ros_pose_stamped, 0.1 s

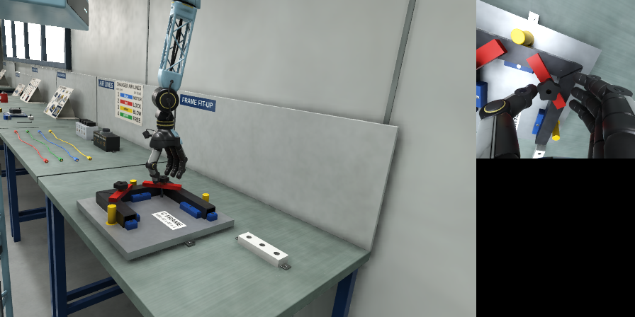R 412 354 118, 5 3 -100, 76 65 6, 64, tips 0 -46 176, 30 40 178, 0 41 178, -30 40 178. Camera 277 -772 481, 34 91 -24, 94 -32 10
pose: {position: {x: 0.4118, y: 0.3542, z: 0.1179}, orientation: {x: 0.419, y: 0.908, z: 0.024, w: 0.015}}
gripper: {position: 0.0638}
thumb: {thumb_x: 0.0000, thumb_y: -0.0463, thumb_z: 0.1762}
index: {index_x: 0.0303, index_y: 0.0400, index_z: 0.1780}
middle: {middle_x: 0.0000, middle_y: 0.0408, middle_z: 0.1782}
ring: {ring_x: -0.0303, ring_y: 0.0400, ring_z: 0.1780}

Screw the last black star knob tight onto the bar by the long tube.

pose: {position: {x: 0.4057, y: 0.3531, z: 0.1137}, orientation: {x: 0.422, y: 0.906, z: 0.025, w: 0.014}}
gripper: {position: 0.0636}
thumb: {thumb_x: 0.0000, thumb_y: -0.0459, thumb_z: 0.1762}
index: {index_x: 0.0303, index_y: 0.0403, index_z: 0.1778}
middle: {middle_x: 0.0000, middle_y: 0.0408, middle_z: 0.1781}
ring: {ring_x: -0.0303, ring_y: 0.0403, ring_z: 0.1778}
